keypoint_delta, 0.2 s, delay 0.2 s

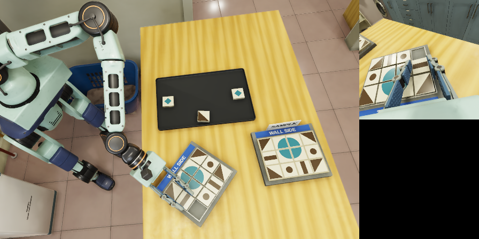R -63 830 120, 66 55 -50, -60 0 -80, 44. Base. Camera 880, -8 90 44, 100 9 0

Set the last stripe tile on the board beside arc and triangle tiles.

R500500500507500509494500491
